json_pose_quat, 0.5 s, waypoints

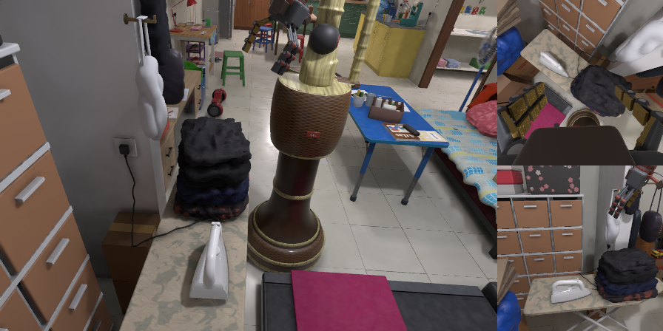R 528 -282 1349, 17 -43 -88, -75 -64 17, 132. Camera 1399 -308 1585, -82 2 -57, -3 100 7
{"arm": {"position": [0.528, -0.282, 1.349], "rotation": [0.169, 0.889, -0.389, 0.172], "gripper": 0.132}}

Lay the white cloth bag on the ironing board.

{"arm": {"position": [0.450, -0.441, 1.349], "rotation": [0.262, 0.720, -0.588, 0.258]}}
